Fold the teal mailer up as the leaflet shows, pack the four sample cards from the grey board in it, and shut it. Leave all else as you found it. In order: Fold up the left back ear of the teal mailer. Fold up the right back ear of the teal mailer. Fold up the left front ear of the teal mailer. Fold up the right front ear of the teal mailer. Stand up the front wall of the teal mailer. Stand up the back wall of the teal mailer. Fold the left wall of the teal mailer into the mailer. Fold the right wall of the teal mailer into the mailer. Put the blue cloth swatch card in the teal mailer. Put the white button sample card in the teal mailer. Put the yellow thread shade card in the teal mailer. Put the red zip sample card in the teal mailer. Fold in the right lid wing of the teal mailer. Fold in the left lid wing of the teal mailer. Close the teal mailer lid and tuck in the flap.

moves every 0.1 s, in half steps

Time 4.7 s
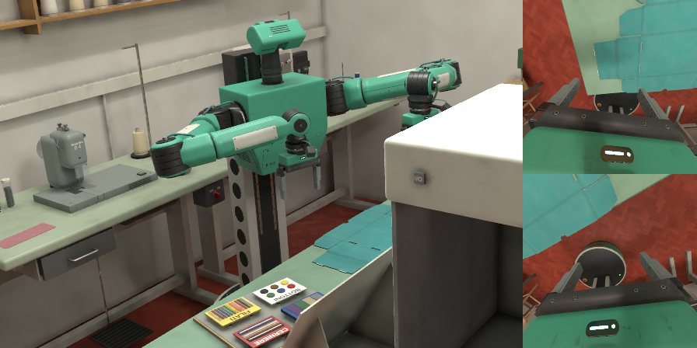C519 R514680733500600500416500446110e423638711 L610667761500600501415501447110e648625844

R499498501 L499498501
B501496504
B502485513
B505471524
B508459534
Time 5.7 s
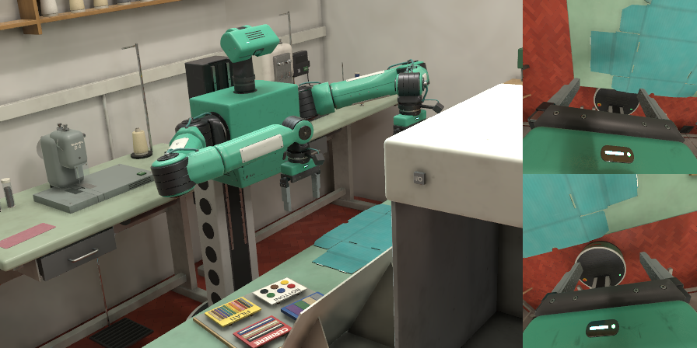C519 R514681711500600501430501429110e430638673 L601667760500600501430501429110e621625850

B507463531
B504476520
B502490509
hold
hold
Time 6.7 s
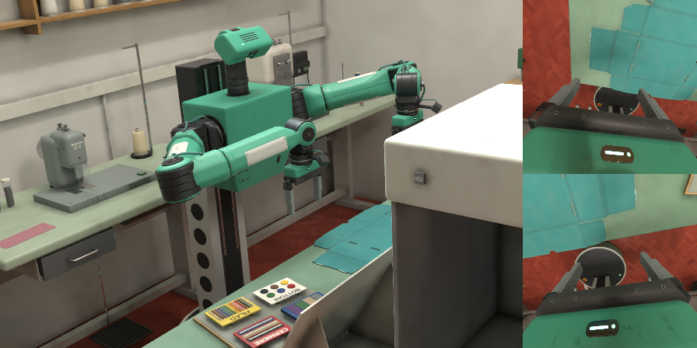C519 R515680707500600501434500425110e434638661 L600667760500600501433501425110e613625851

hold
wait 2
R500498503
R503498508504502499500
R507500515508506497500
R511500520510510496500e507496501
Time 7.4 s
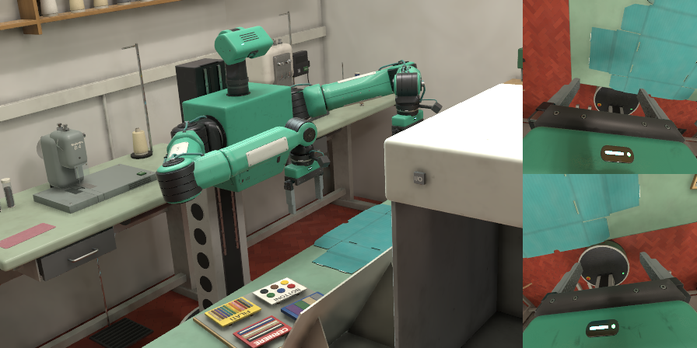C519 R516681709501600505431504428110e435638661 L600667761500600501433501425110e613625851

R517500528514512494500e507490501
R522498535518514493500e507490501
R526496542523518494500e508492500
R530494546527522493500e508496500
R536490549531526494500e513496501
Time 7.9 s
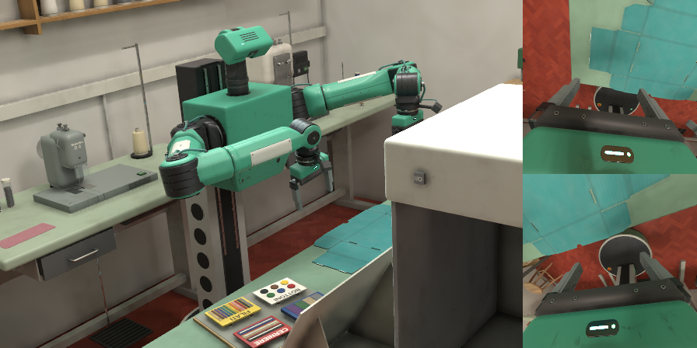C519 R524680720510597524420522444110e437636662 L600667761500600501433501425110e613625851

R539486552534530494500e514492503
R544480555538534495500e514492503
R550472558542538497500e513490501
R556466555547542498500e514488503
R563458550551546500500e514488503
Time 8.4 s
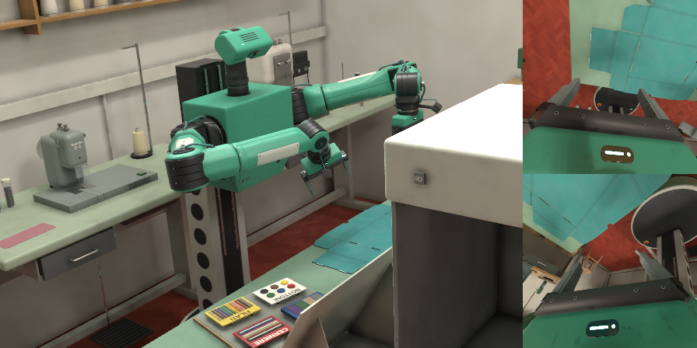C519 R538673735526580554408538488110e440632662 L600667761500600501433501425110e613625851

R568452545554552502500e514488503
R572446535557554505500e516486504
R578442523558556507500e516484504
R585438508562560508500e516486504
R589436492568564511500e516486504
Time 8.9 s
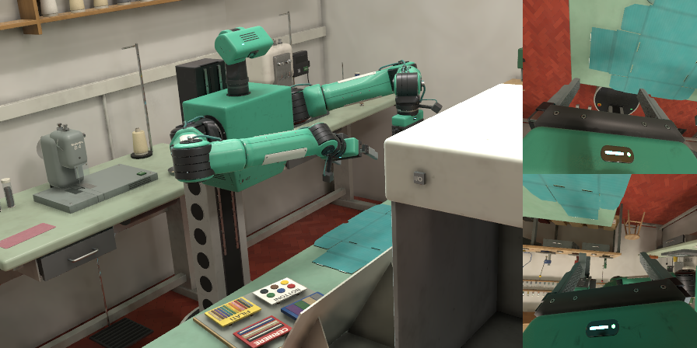C519 R560658740556548568418518555110e445627663 L600667761500600501433501425110e613625851

R592436475571566514500e520486505
R592438461577566516500e520484505
R590444443581568518500
R587452423584572518500
R580462407586574518500
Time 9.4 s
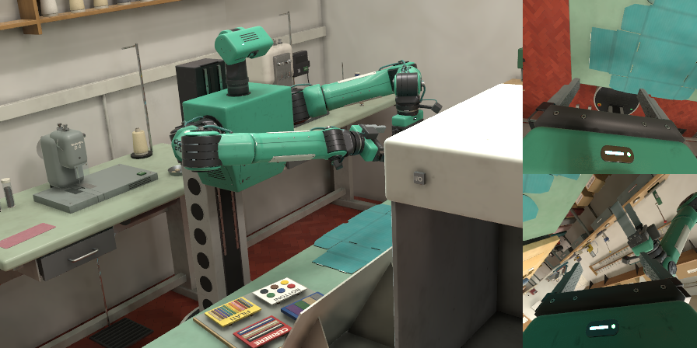C519 R586643724589516542471450581110e451621666 L600667761500600501433501425110e613625851

R571474405595572518500
R563488416602566519500
R553508429603562520500e551502514
R543524439601560520500e550498515
R531538443598562520500e550504515
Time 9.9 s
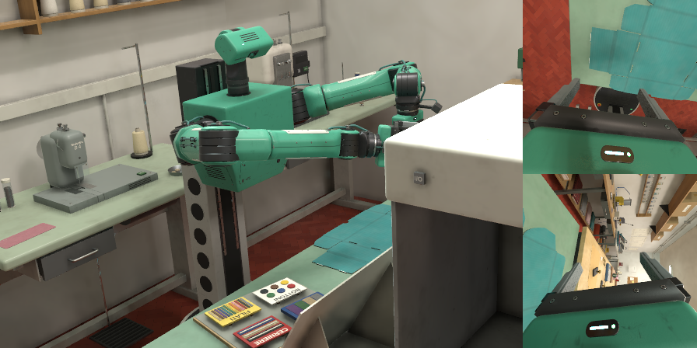C519 R601645703598517496518402505110e461620669 L600667761500600501433501425110e613625851

R518554450594564522500e547504515
R504568459588564522500e545502517
R491576472582564522500e547506518
R479580485577566522500e544506518
R469578497568564525500e543504519
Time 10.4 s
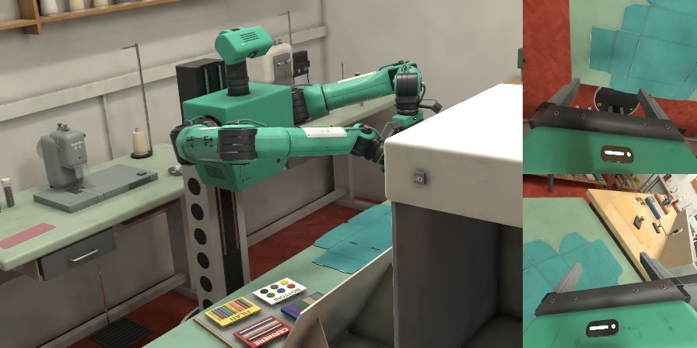C519 R600665694578553466510436424110e473621673 L600667761500600501433501425110e613625851

R460576509561562526500e538504518
R456570513555562526500e538508518
R463562503548562528500e540522517
R474552483543558528500e541538515
R484544476537550525500e535544512
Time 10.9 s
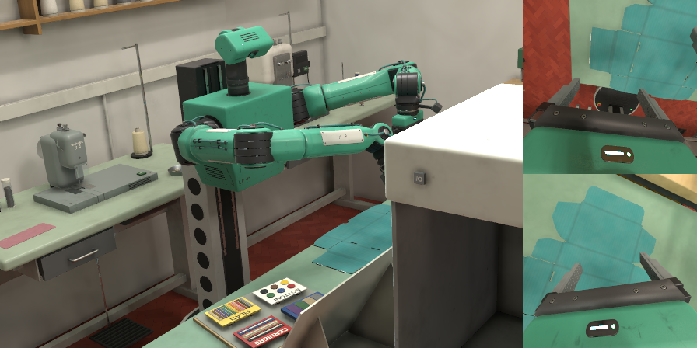C519 R591683694539585465470477408110e483625677 L600668761500600501433501425110e613625851

R484538482534544522500e531544511
R482534487533538521500e523542508
R482530496530532521500e521540510
R482526502528528520500
R483522503526524517500
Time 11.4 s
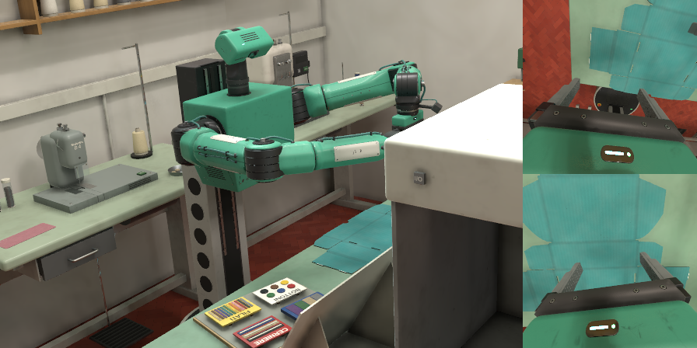C519 R587692692512598485443494418110e489636679 L600667761500600501433501425110e613625851

R484518504521520515500
R486512506518516513500
R487510507516512510500
R492506506511508508500
R494504503506504506500
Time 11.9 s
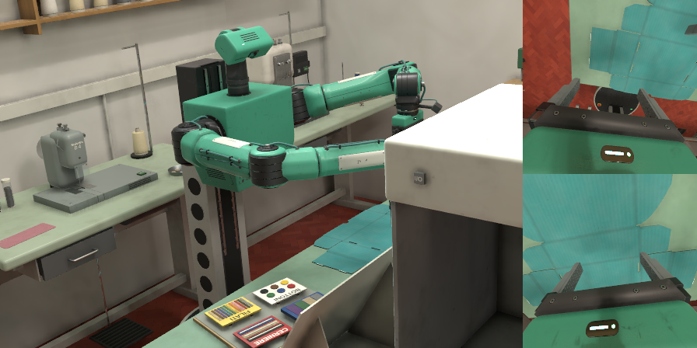C519 R585695694501600499434500425110e491640681 L600667761500600501433501425110e613625851

hold
hold
R496498501500500500500
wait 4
R497496500
hold
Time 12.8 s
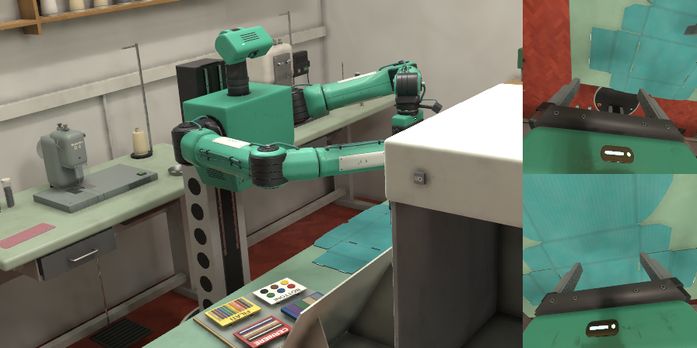C519 R584695694500600500434500425110e491641681 L600667761500600501433501425110e613625851

hold
hold
R494498500501502499460 L521524481500500500460
R494498500501502499460 L545548460500500500460
R497500500500500500460 L552560453500500500460
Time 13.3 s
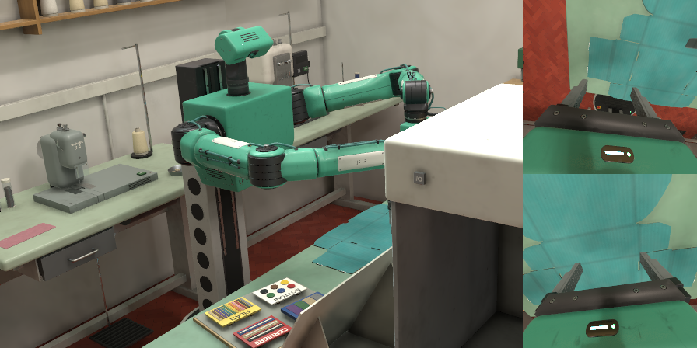C519 R584695694500600500433500426110e491641680 L606674755499600501433500425072e614628848

R499498501500500500500 L552558453499500499460
L551558454499500499460e498526456
R497496500500500500460 L552556456499500499460e497526455
R497498500500500500460e503510503 L551554457497500497476e495524456
R497500500500500500460 L544550461
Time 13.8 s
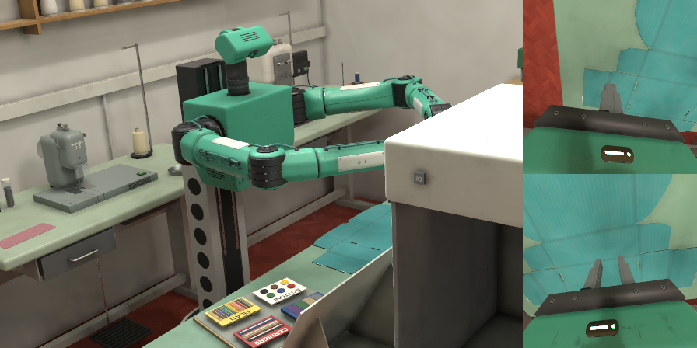C519 R584695694500600500433500426020e491641681 L621691743500600500434500425000e613635837

R497498500500500500470 L531534471
L520520483
L507508493
hold
hold
hold
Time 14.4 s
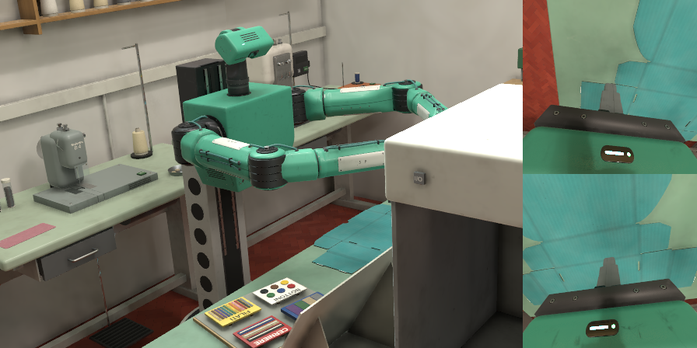C519 R584695694500600500433500426000e491641681 L625695740500600500434500425000e612638832

hold
hold
L497496500
hold
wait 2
R496522501 L497528506
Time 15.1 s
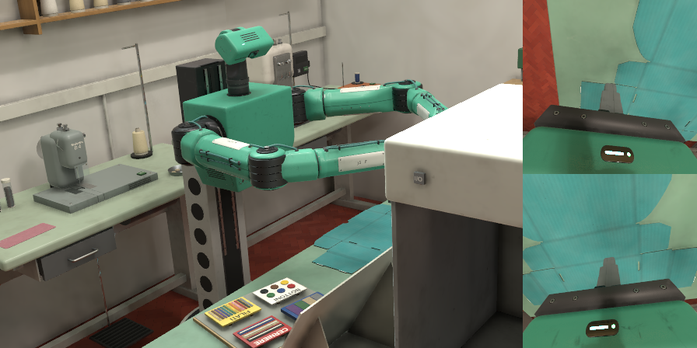C519 R584695694500600500433500426000e491641681 L625695740500600500434500425000e612638832

R494546503 L499556510
R494556500 L500570508
R493550501 L499564504
R490538504 L496548501
R492526506 L496530499e497512494
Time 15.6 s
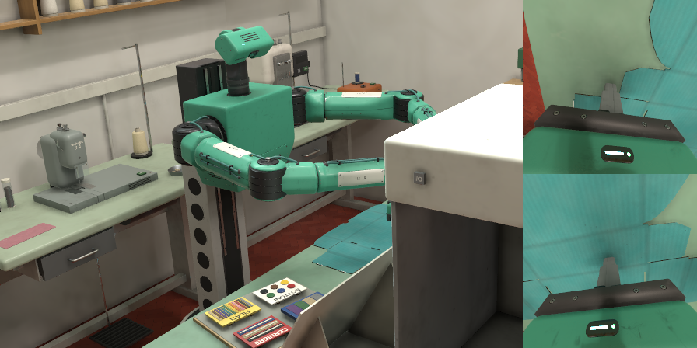C519 R583709694500600500433500426000e490649680 L625712741500600500434500425000e613646833

R494518503 L497514500
R496518501 L496504499
R496520501 L489504489
L479504479
L481504482
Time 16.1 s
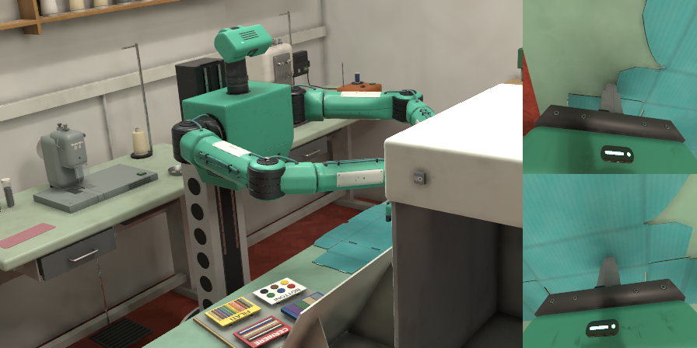C519 R583709695501600500433500426000e490649680 L623712739501600500434501425000e612646831

hold
hold
L489502489
L484500485
L484500485
hold
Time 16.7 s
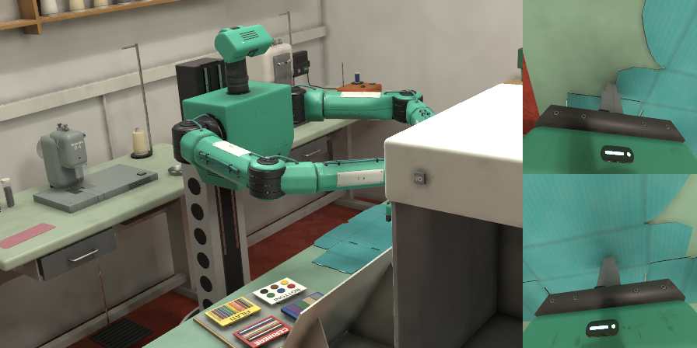C519 R582709694500600499433500426000e490649680 L622712739501600501434502425000e612646829

L486500486497502503500
hold
L487498487
L489488492
L489476494
L486464492
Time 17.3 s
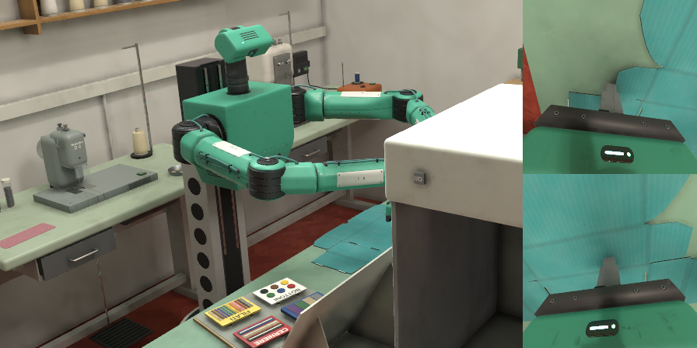C519 R582709694500600500433500426000e490649680 L622710738501600501434502425000e612645829

L481458485497502503500
L476454476
L469456469
L461468462
L457480458e487488456
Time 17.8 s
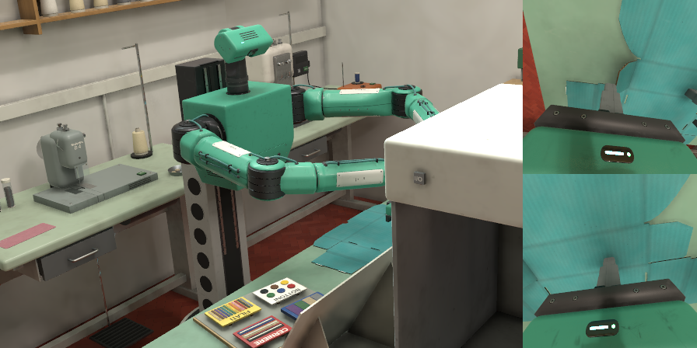C519 R582709694500600500433500426000e490649680 L617699733501600500433501426000e611641825

L457490455
L459496457
L461510459
L466520464
L471526469
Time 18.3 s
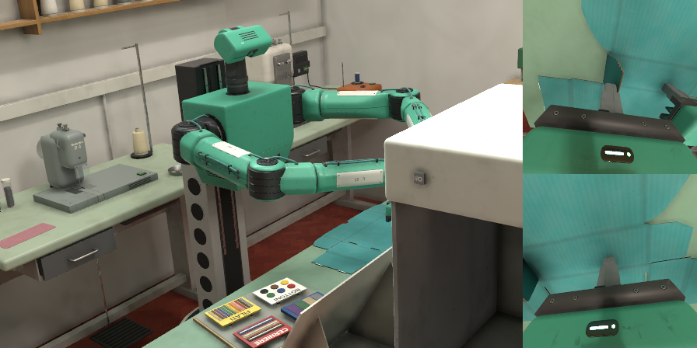C519 R582709694500600500433500426000e490649680 L606700721500600500433500426000e607641814

L477532475
L483536480
R497516503 L487538487e491514483
R496494501 L493530493
R490472493 L497522497
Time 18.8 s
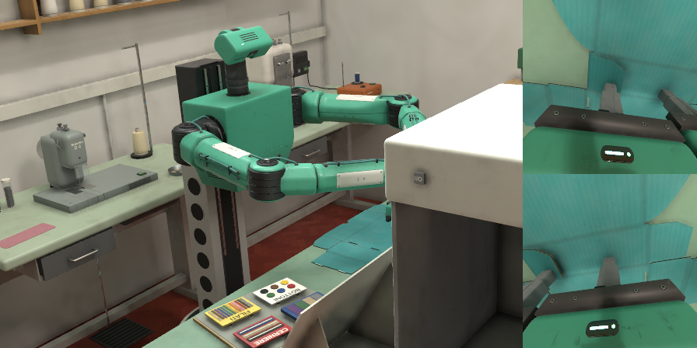C519 R582709694500600500433500426000e490649680 L602710716500600500433500426000e604645809

R469468466e467482479 L497516500
R447478442e450488468 L497520503
R439492428e442494465
R440496427
R441494428 L497520503
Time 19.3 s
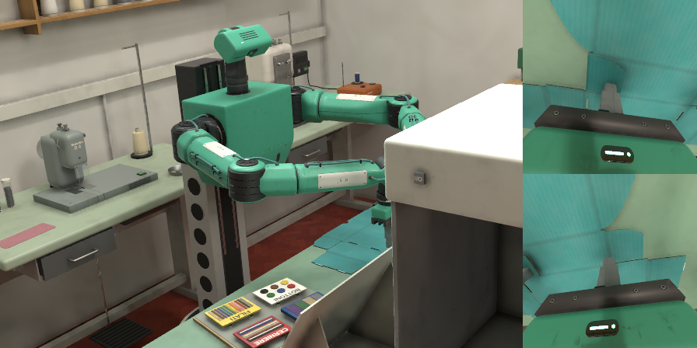C519 R569704679500600500433501426000e476646671 L602710716500600499433500426000e604645809

R441500431
R444516440
R454530452e460510486
R476532473
R496526496
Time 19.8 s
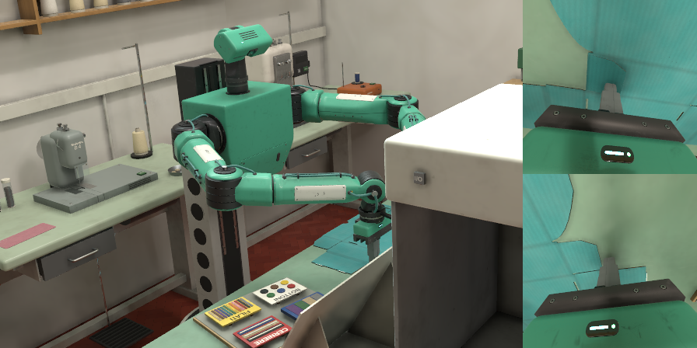C519 R556709665501600501433501426000e463648666 L602710716500600499433500426000e604645809

R511514514
R520504522
R517504520
hold
R507504510
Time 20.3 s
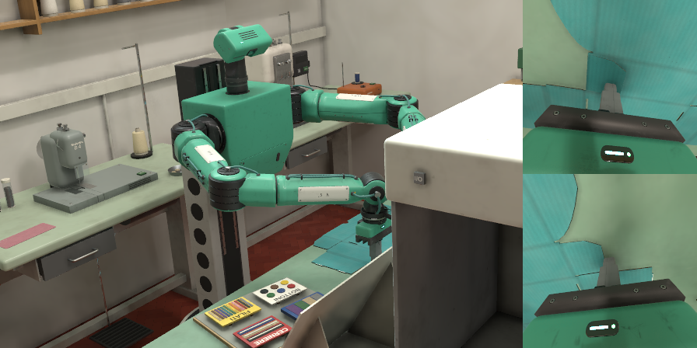C519 R558710667500600500433500426000e465649667 L602710716501600500433500426000e604645809

hold
R507502510
R504492507
R504480507
R507464510
R513456515
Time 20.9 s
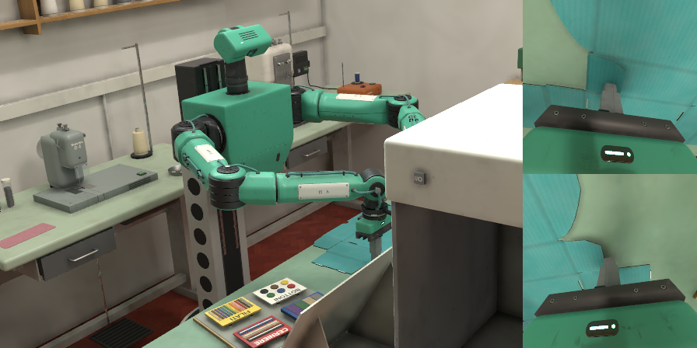C519 R558707667500600500433499426000e465647667 L602710716500600500433500426000e604645809

R520456522
R527458532
R536466541e535480512
R541478546
R544492549
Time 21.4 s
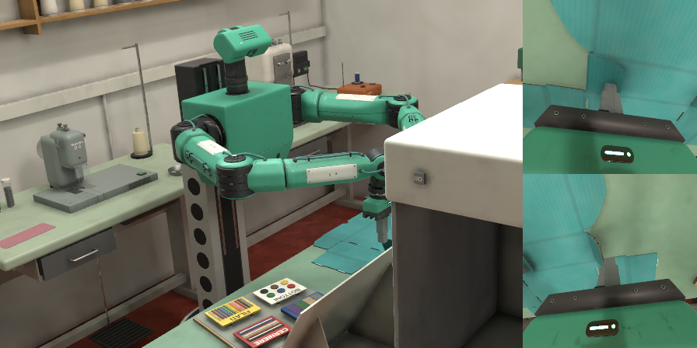C519 R565696675500600500433500426000e472642670 L602710716500600499433500426000e604645809

R540500545
R536510541
R533518538
R529526534
R524532527
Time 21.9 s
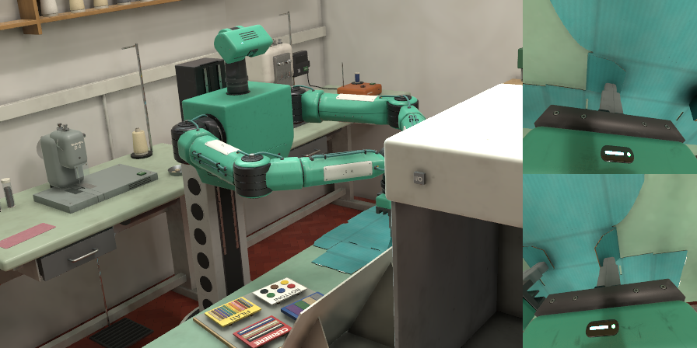C519 R575699686500600500433500426000e482645675 L602710716500600499433500426000e604645809

R517536520
R511538514e517518511 L497516503
R506532508e510510507 L500496506
R501520504 L497474514
R500488503 L475466545
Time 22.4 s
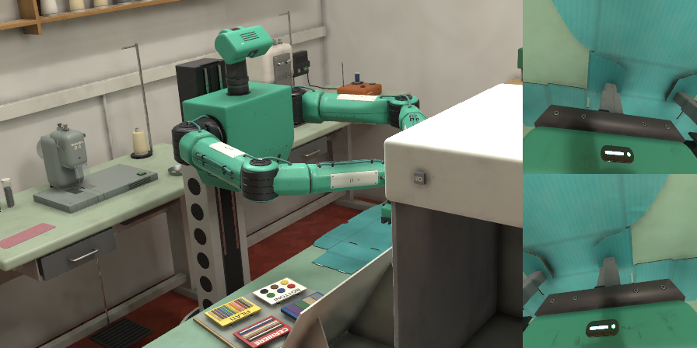C519 R578707689500600500433500426000e485648677 L602708717500600500433500426000e605644810

R493466507 L454476578
R471466538 L457490598
R445484570 L470494605
R434496581e466500480 L481498608e528496592
R433498583e470498485 L491500609e518494596
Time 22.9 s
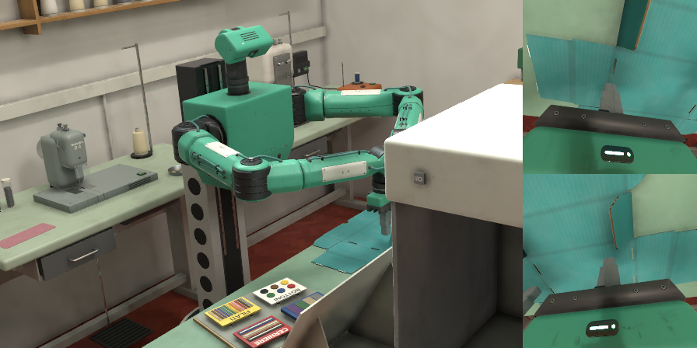C519 R568703701500600500433500426000e479645673 L593705742501600499433500426000e613642833

R433498585501500499500e476500487 L495500610e516500600
R434502584e482504490 L495504608e512504596
R437514578e484512493 L488520598e506510585
R444528566e490518496 L479536581
R465530538 L485538547
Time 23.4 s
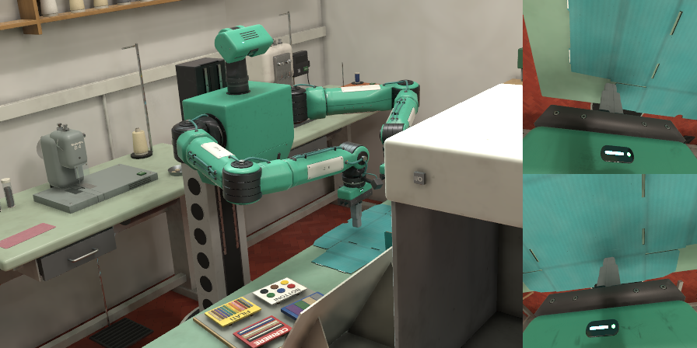C519 R551706722501600500433500426000e473647670 L590709769501600499433500426000e615644858

R485524516 L492528514
R494520503 L497514500
R497518500 L496504499
L487504487
L479504479
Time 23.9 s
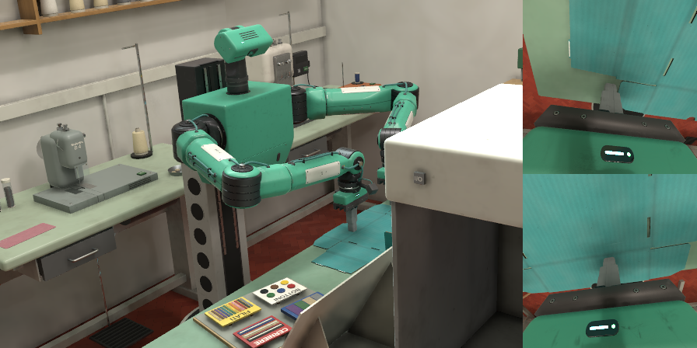C519 R549710724501600500433500426000e473649670 L589712771501600500433501426000e615645858

L481502482
hold
hold
L489502489
L486500486
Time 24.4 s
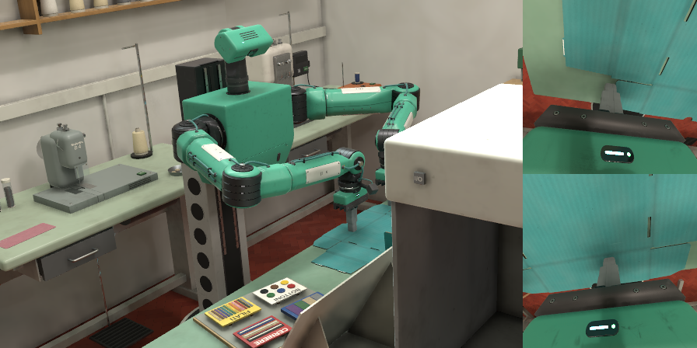C519 R549710724500600499433500426000e473649670 L588712769501600501433502426000e615645856

hold
hold
hold
hold
L491490492
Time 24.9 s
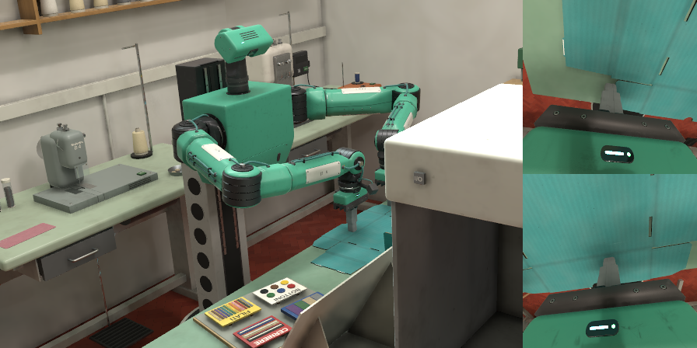C519 R549710724500600499433499426000e473649670 L587712769502600501433502426000e615645855

L493476490
R500512503 L490464487497500503500
L486458483
Re501510501 L479456476e500478477
L471458469e498476465
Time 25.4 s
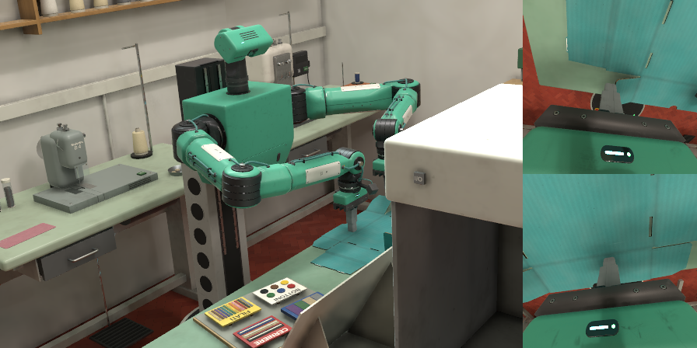C519 R549710724500600499433499426000e473649670 L585702766501600501433501425000e615641853

L463466461
L459478457
L460492455
L461498456
L461508459
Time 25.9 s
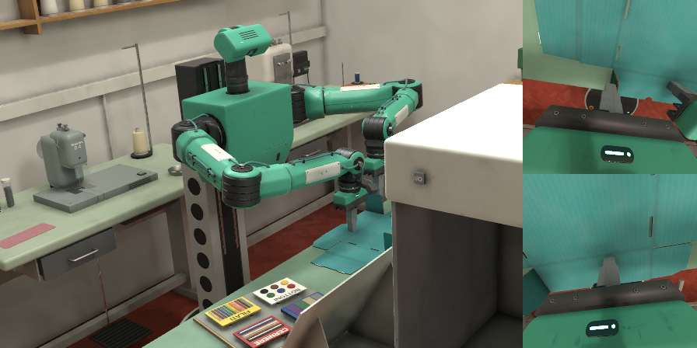C519 R549710724500600500433500426000e473649670 L574698754500600500433500426000e614639839

L466518464
L471528469
L476532476e493514468
L483536483e494514472
R500508503 L487536487
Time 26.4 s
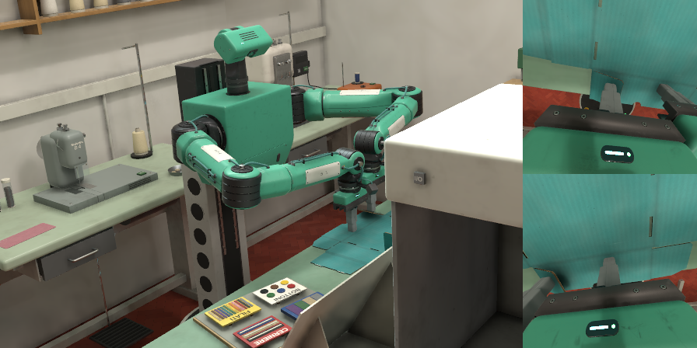C519 R549710724500600500433500426000e473649670 L568707747501600500433500426000e612642828

R497486500 L493530493
R491464492 L496524499
R469464469 L497518500
R443482447 L497520500
R433492434e412488470
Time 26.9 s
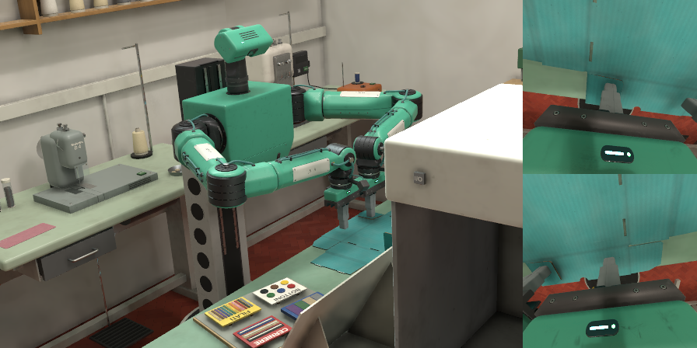C519 R541704716501600500433501426000e464647667 L567710746501600499433500426000e611645827

R432496433 L497520500
R434498433
R436502434
R443516441
R456530451
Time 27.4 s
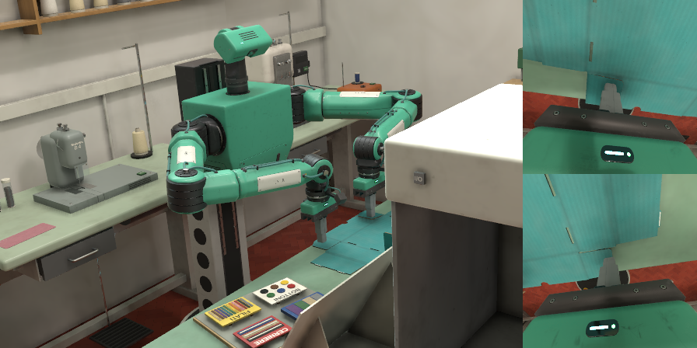C519 R524706698501600501433501426000e439646661 L567710746501600500433500426000e611645827

R476532473
R494526494499500501500
R511512511
R519500521e530496501
R516498518
